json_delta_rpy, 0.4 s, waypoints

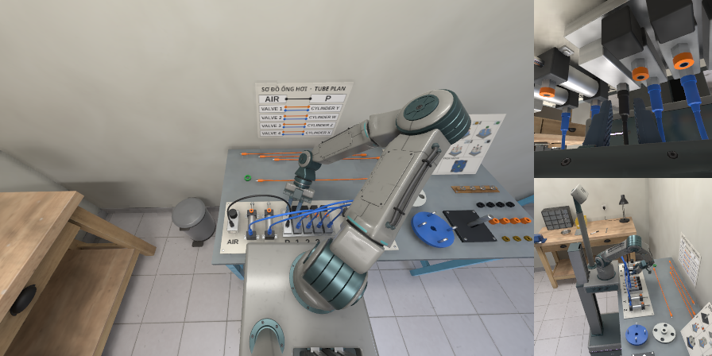R 294 53 96, -65 29 -70, -41 -91 0, 24. Base. Head 0 54. Camera -4 150 759, 58 0 -81, 0 -100 0

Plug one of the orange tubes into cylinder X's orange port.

{"arm": {"position": {"x": 51.7, "y": -20.9, "z": 69.6}, "rotation": {"roll": -8.5, "pitch": -18.1, "yaw": -8.2}, "grip": 0.25}}
